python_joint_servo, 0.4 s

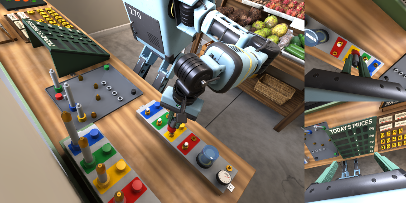R joints 139 38 -77 97 116 -115 67, 438 -193 374, 0 0 -100, 0 -100 0, 110. L joints 85 84 -56 100 88 -96 36, 420 525 123, 0 -1 -100, 35 -94 0, 19. Torso joints 431. Base. Camera 739 676 575, -53 -43 -73, -72 68 12
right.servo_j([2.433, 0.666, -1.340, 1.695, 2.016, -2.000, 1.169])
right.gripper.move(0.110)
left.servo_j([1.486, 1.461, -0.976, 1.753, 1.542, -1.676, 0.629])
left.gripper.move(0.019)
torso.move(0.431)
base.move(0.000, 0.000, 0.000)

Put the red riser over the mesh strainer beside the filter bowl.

right.servo_j([2.432, 0.667, -1.340, 1.694, 2.016, -2.000, 1.168])
left.servo_j([1.437, 1.526, -0.978, 1.611, 1.550, -1.617, 0.622])
left.gripper.move(0.010)
